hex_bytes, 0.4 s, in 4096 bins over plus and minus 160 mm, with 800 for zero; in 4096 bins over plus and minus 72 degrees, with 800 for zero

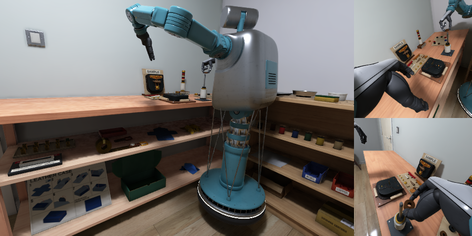R 235 -57 1379, -12 86 -49, -94 6 33, 16, tips 15 24 124, 16 65 126, 6 45 63. L -145 -105 976, 34 94 5, 13 0 -99, 81, tips 15 1 124, 21 -95 126, 5 -95 125. Base. Camera 996, 1 24 97, 100 -5 0

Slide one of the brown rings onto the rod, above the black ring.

84380A8298047FB803FD480080080080080080080080080080080080080080080028E800800800800800800800800800800800800
